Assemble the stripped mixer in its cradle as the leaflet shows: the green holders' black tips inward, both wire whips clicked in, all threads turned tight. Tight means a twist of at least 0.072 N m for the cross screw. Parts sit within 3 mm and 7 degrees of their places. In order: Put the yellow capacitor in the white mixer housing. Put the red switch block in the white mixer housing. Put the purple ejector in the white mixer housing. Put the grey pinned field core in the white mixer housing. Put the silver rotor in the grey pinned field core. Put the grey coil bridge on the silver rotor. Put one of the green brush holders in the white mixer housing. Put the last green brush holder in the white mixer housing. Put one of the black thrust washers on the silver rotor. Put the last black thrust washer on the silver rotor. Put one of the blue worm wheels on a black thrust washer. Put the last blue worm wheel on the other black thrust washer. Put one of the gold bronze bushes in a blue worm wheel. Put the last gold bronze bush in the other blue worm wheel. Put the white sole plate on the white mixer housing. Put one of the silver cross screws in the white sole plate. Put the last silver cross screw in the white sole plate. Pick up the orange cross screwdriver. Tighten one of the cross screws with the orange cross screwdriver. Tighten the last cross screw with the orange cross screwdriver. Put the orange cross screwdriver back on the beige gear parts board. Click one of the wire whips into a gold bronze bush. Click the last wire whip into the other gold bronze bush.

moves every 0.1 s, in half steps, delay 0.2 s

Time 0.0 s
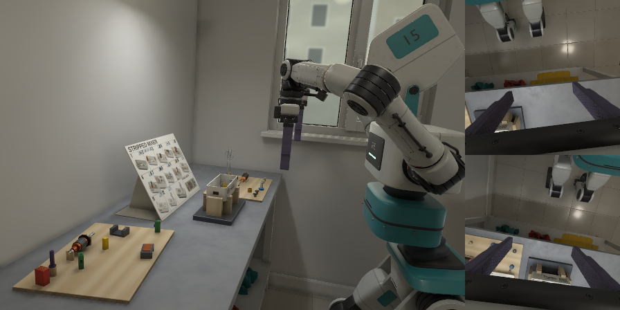C511 R566541569500600500480500402128e624488613 L541550485500600500481500402128e569495416

hold
R500496500 L500496500
R500484500e500484500 L500484500e500484500
R500466500e500466500 L500466500e500466500
R500454500e500456500 L500454500e500456500
R500448500e499454498 L500448500e501454502
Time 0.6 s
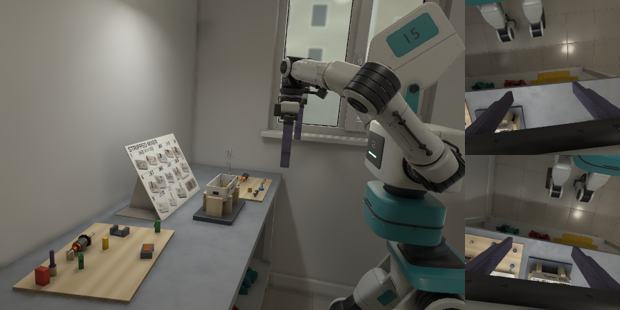C511 R566539569500600500480500402128e624487613 L541547485500600500481500402128e569493416

R500450500e499456498 L500450500e501456502
R500456500e500458500 L500456500e500458500
R500460500e500458500 L500460500e500458500
R500460500e500458500 L500460500e500458500
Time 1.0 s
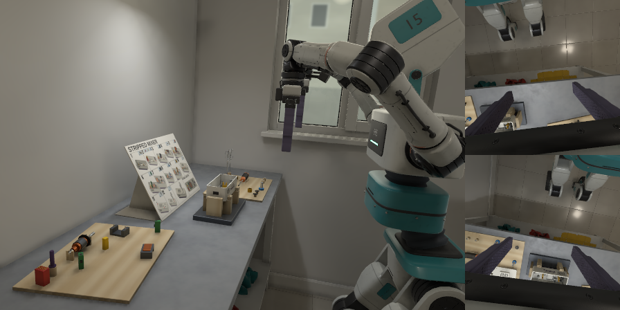C511 R566528569500600500480500402128e624477613 L541536485500600500481500402128e569483416

R500462500e500460500 L500462500e500460500
R500470500e501462502 L500470500e499462498
R500484500e501474504 L500484500e499474496
hold
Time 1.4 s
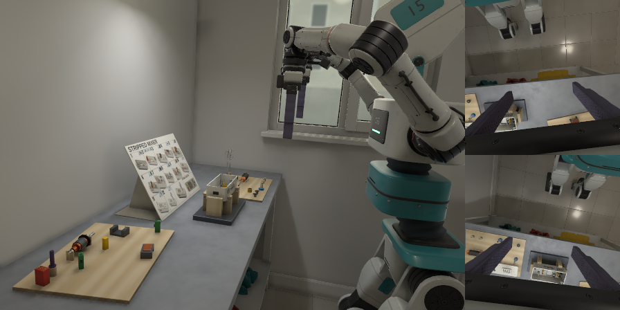C511 R566519569500600500481500402128e624468613 L541527485500600500481500402128e569474416

hold
hold
hold
hold
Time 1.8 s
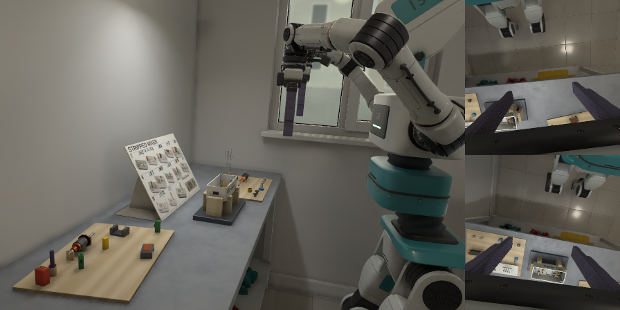C511 R566518569500600500480500402128e624465614 L541526485500600500481500402128e569471416

B500500506
B501500518
L499500498 B502500534
R499500496 L499500496 B502500549
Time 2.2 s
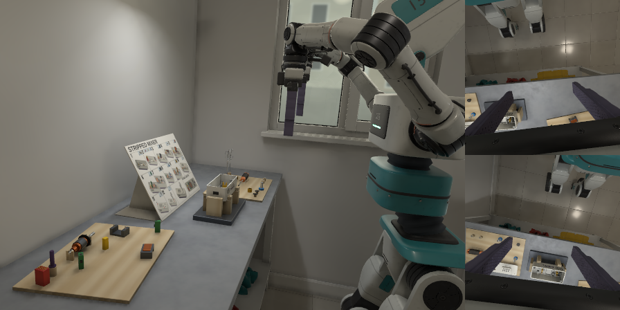C511 R565518568500600500482500402128e624465613 L542526484500600500482500402128e569471416

B502500560
R499498498 B503500566
B503500568
L500500500 B503500566
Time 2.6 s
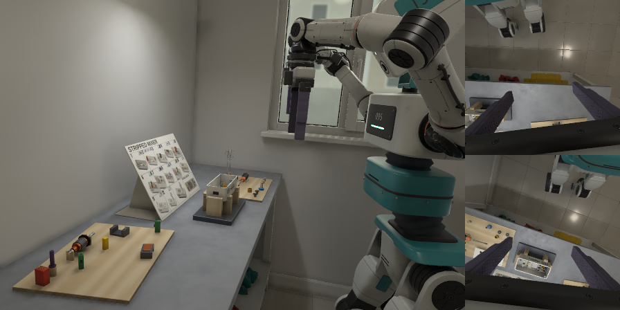C511 R554518553500600500497500400128e607465608 L544526467500600500498500400128e581471405

B502500559
B502501549
B501501535
B501500519
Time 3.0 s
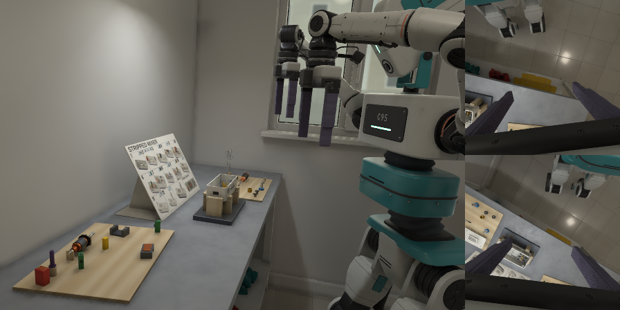C511 R544518534500600500517500401128e585464598 L551526447500600500517500401128e599471393

L499500503 B503499505
R501500504 B513500497
R499502503 B526500495
B540500495
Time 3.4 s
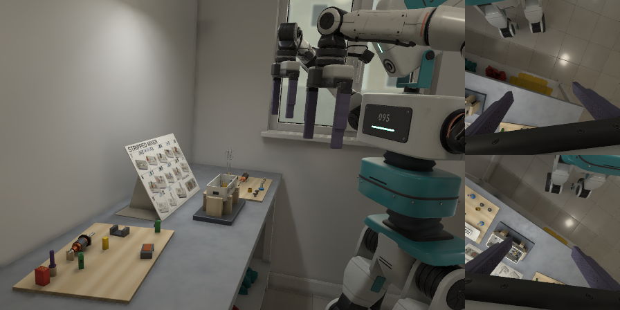C511 R542518529500600500521500402128e578464593 L553526442500600500522500402128e606471390

B550500494
B557500493
B560499493
B560499493
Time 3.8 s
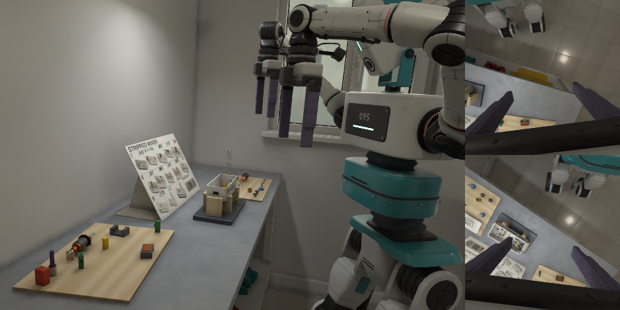C511 R524518527500600500520500402128e564465591 L534526440500600500520500402128e589471387

B557500493
B550500493
B540500494
B528500496
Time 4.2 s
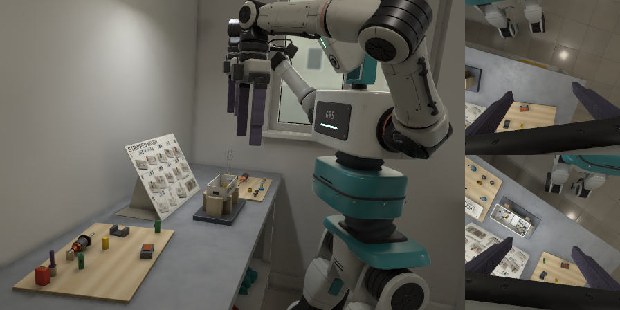C511 R499518524500600500517500402128e540465587 L507526437500600500518500402128e561471383

B515500498
B504500498
B499500492
L503498501 B499500483
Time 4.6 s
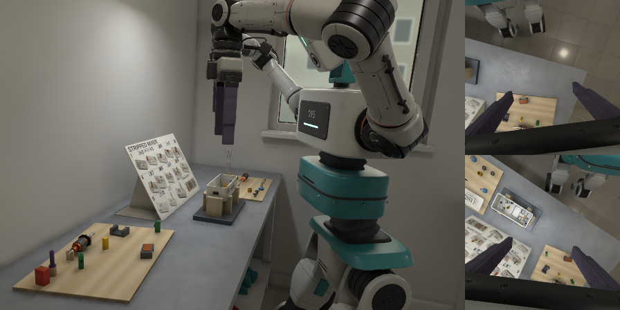C511 R488518523500600500516500401128e528465586 L495526436500600500517500401128e546471382

B500500474
R499500503 B500500466
R501500502 L499500503 B500500458
B500500450
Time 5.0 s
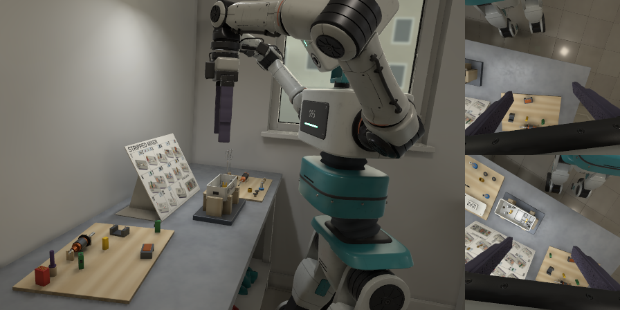C511 R492518530500600500510500401128e533465589 L493526443500600500511500401128e541471384

R501500502 B500500444
B500500438
B500500432
B500500427
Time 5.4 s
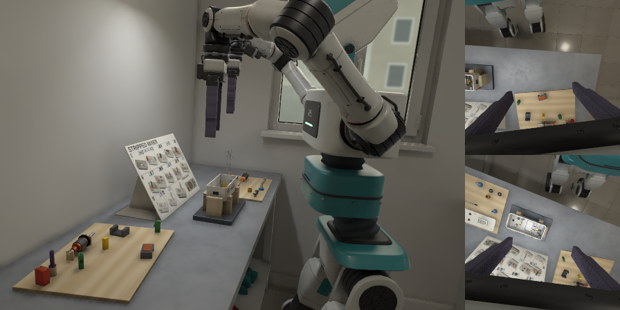C511 R500518546500600500495500400128e549465597 L488526459500600500495500400128e526471393

L501500502 B500500424
B500500422
B500500420
B500500419
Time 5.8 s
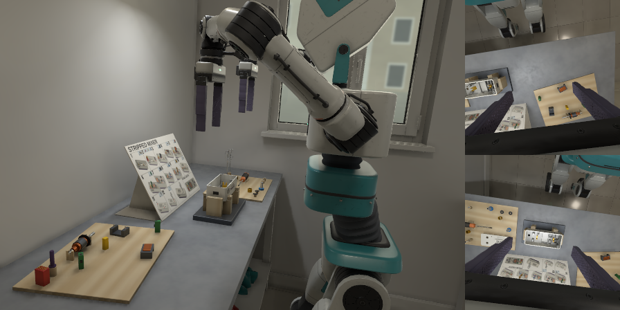C511 R515518565500600500472500404128e574465604 L484526484500600500473500404128e507471410

B500500419
B499500421
B499500423
B500500427
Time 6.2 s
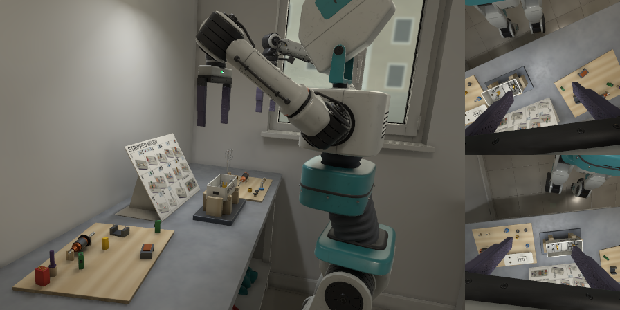C511 R537518582500600500449500414128e603465606 L486526511500600500450500414128e491471434

B500500431
B500500435
B500500441
B500500448
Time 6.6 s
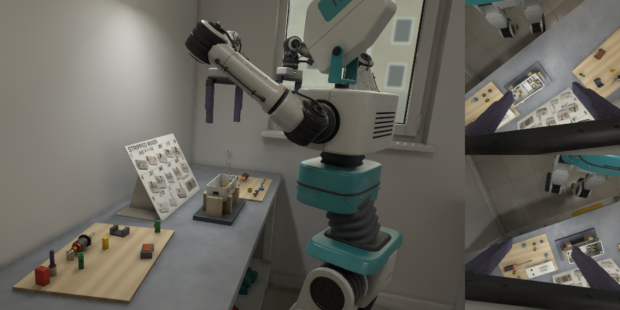C511 R556518592500600500434500425128e630465600 L493526532500600500434500425128e482471459

B500500455
L497500499 B500500463
B500500471
B500500480
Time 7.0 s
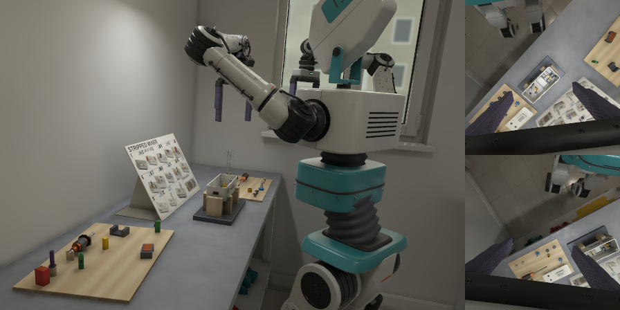C511 R576518597500600500421500438128e648465593 L503526549500600500421500438128e478471478

R497500499 L499500498 B500500488
hold
hold
hold
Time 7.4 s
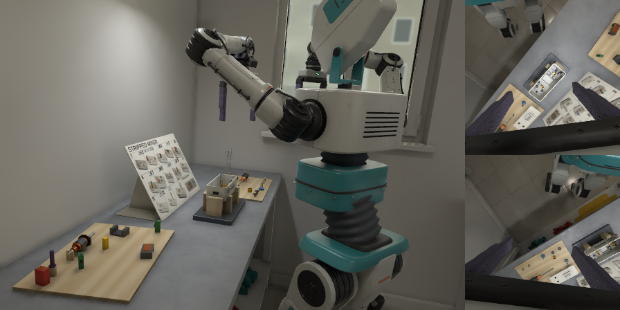C511 R581518597500600500418500443128e655465589 L506526554500600500418500442128e478471485

hold
R513512502 L488510489500492500460
R530526501 L475522474500484500460
R549542503 L458536459500474500460
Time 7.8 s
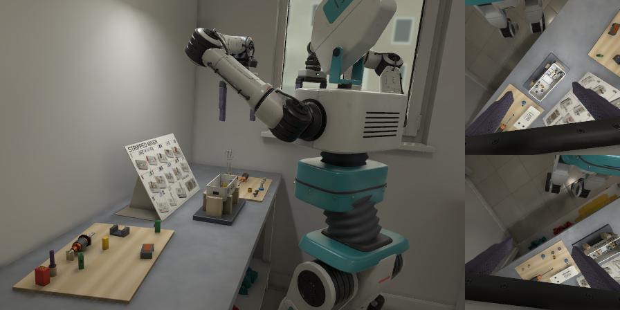C511 R581518597500600500418500443128e654465589 L506526553500600500419500442128e478471485

R566556504 L443548447500466500500
R577566505e578554500 L434554439500460500460e468532426
R582568505e580562495 L433556435500458500460e473534422
R579566504e573578498 L433558433500458500460e477542421
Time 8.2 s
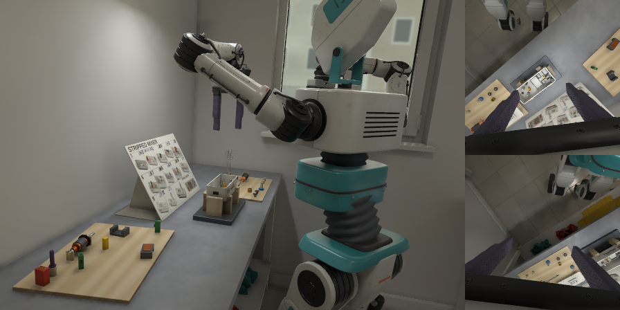C511 R593529598500600500418500443128e665472590 L495535544500600500433500425090e472476475

R573560504e563584499 L431560434498458501470e480548424
R556546505 L429558435498458501500e485550427
R537532503 L431558434498458501500e491552427
R519516500 L430558432498458501500e496554430
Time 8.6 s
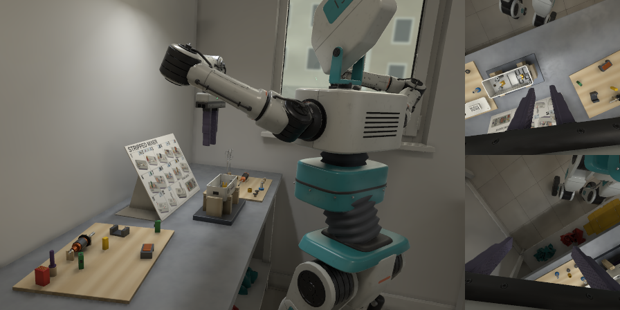C511 R610542599499600500418499443128e682489590 L480548529500600500461500408032e466485457

R506504500 L431558434500456500500e501558432
L431560434500456500500e507554437
L431560434498458501500
L429556437499458503500
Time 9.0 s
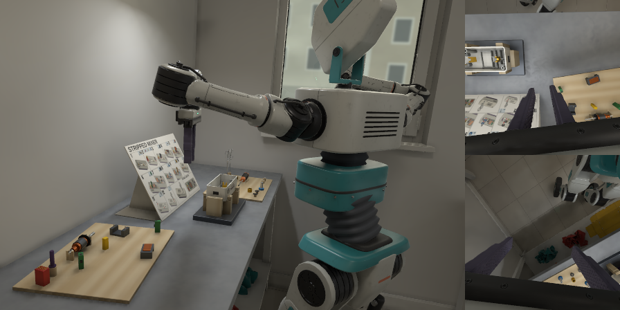C511 R614546599500600500418500443128e686494588 L465561514501600501493501400032e465498441

L431558434499458503500
L430558432499458503500
L431558434498458501500
L431558434500456500500
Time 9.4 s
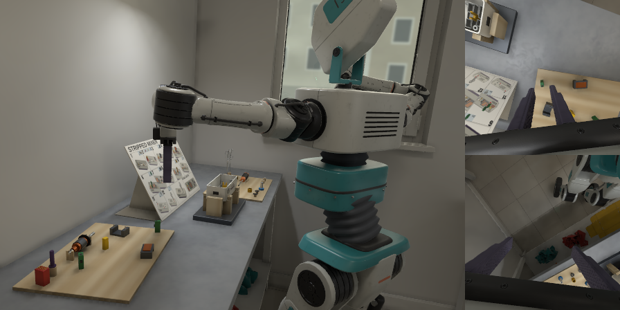C511 R613546599500600500418500443128e686494589 L449574500500600500525500403032e468509429

L431558434501456502500
L429558435499458503500
L431558434499458503500
L434556437499460503500
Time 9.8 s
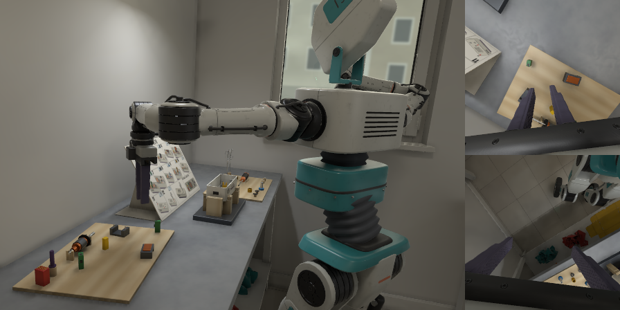C511 R613545599500600500418500443128e686494589 L434587485501600501556500417032e472516421

L438552444501462502500
L451538457501472502500
L467526470501482502500
L483512487501490502500
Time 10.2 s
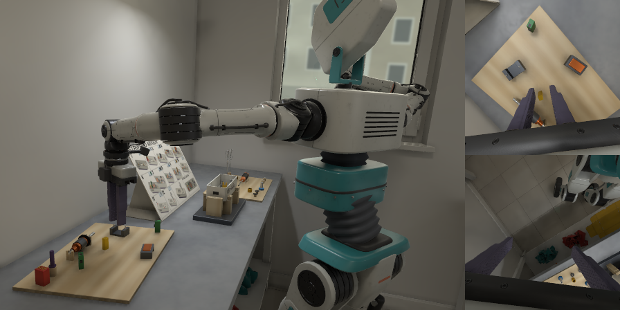C511 R613545599500600500418500443128e686494589 L420599472500600500578500437032e473517421

hold
hold
hold
L497510503498496501500
L492522507498492501500
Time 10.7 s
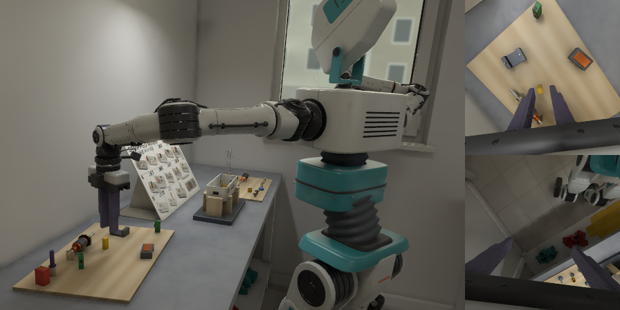C511 R613546599500600500418500443128e686494589 L417601469500600500581500442032e472517421

L492530507499492498500
L496532506500494500500
L499528503500496500500
L500520500
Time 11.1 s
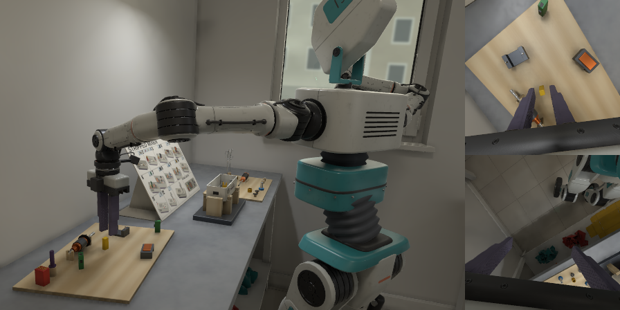C511 R613546599500600500418500443128e686494589 L415605470500600499584499446032e470516425

L498510501
hold
hold
hold
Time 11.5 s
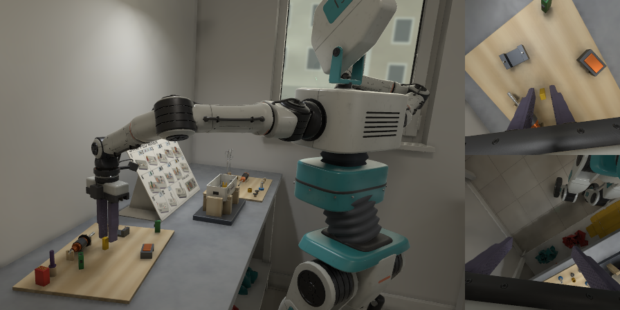C511 R613546599500600500418500443128e686494589 L415610471500600499585499447032e469515427

L500500500500500500468
hold
hold
hold
hold
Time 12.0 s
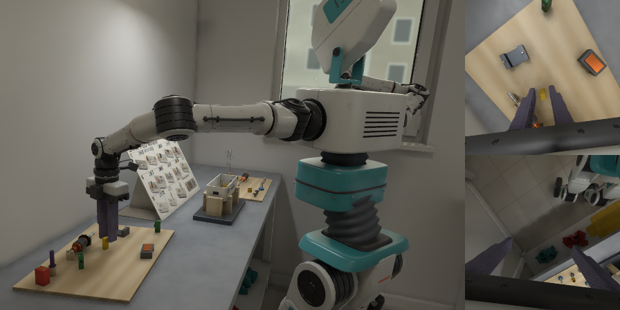C511 R613546599500600500418500443128e686494589 L415610471500600499585499447018e469515427

hold
L503490501
L503474503
L514458517500498500500
L535452537500496500500
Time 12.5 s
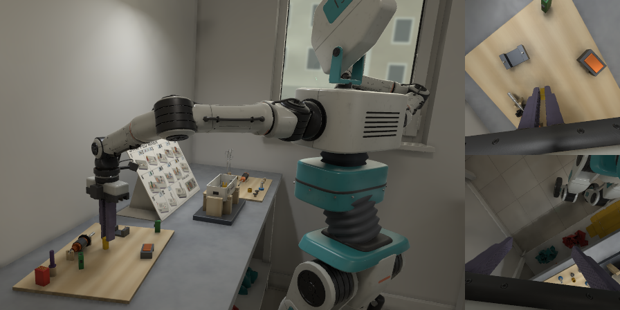C511 R613546599500600500418500443128e686494589 L415609471500600499585499447011e469515426

L552454557500494500500
L563462572500492500500
L569468579499490498500
L572472580499490498500
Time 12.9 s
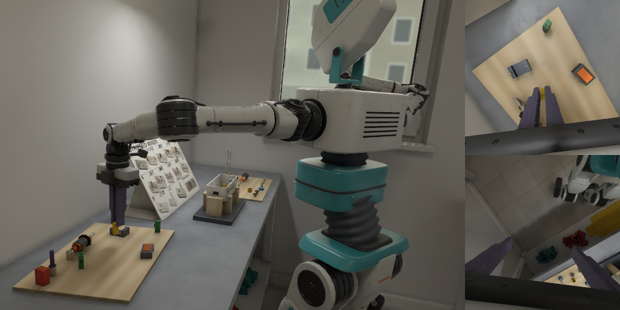C511 R613545599500600500418500443128e686494589 L422600478500600500586500449011e471516424

L571470578501492497500
L571470578502492499500
L572470580502492499500
L572470580499492498500
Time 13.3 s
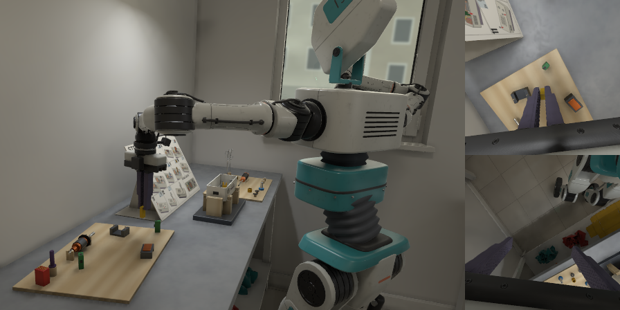C511 R613546599500600500418500443128e686494589 L437593496500600499590500456011e468513429

L569470579499490498500
L569470579502490499500
L571470578502492499500
L572470580501492497500
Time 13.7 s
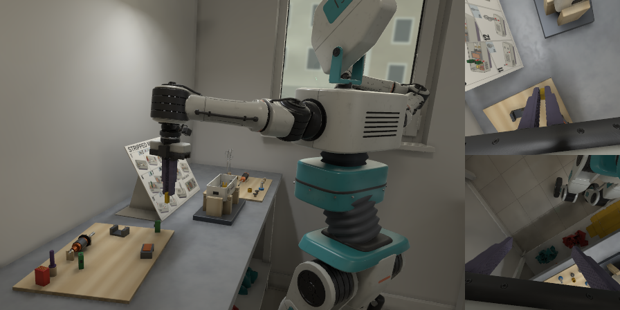C511 R613546599500600500418500443128e686494589 L453586513500600499592500462011e464508440

L570472581501490497500
L570474581500490500500
L571476578500492500500
L568480575502492499500
